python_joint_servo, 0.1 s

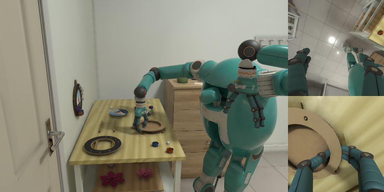R joints 53 73 -54 111 77 -83 26, 399 -318 25, -4 -2 -100, 92 38 -4, 24, tips 0 -22 145, 12 20 146, -12 20 146. L joints 98 103 -60 128 -61 99 -38, 307 321 314, -1 0 -100, 0 -100 0, 126, tips 0 75 145, 12 -74 147, -12 -74 147. Torso joints 473. Base. Camera 975 855 619, -43 -86 -28, -89 45 0
right.servo_j([0.921, 1.275, -0.937, 1.941, 1.345, -1.450, 0.456])
right.gripper.move(0.024)
right.move_thumb(0.000, -0.022, 0.145)
right.move_index(0.012, 0.020, 0.146)
right.move_middle(-0.012, 0.020, 0.146)
left.servo_j([1.710, 1.790, -1.051, 2.229, -1.064, 1.725, -0.664])
left.gripper.move(0.126)
left.move_thumb(0.000, 0.075, 0.145)
left.move_index(0.012, -0.074, 0.147)
left.move_middle(-0.012, -0.074, 0.147)
torso.move(0.473)
base.move(0.000, 0.000, 0.000)

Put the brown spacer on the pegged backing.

right.servo_j([0.912, 1.276, -0.937, 1.942, 1.338, -1.436, 0.455])
right.gripper.move(0.009)
right.move_thumb(0.000, -0.014, 0.143)
right.move_index(0.012, 0.015, 0.145)
right.move_middle(-0.012, 0.015, 0.145)
